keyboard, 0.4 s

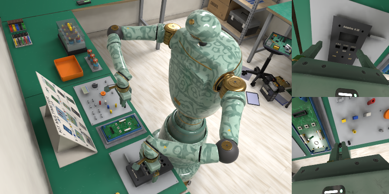R -46 1063 920, 0 100 0, -48 0 88, 10. L 97 1098 549, 0 100 0, -48 0 88, 110. Base. Camera 1953, 6 73 68, 100 -8 0

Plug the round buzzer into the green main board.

R> d34 f11 s72 x10
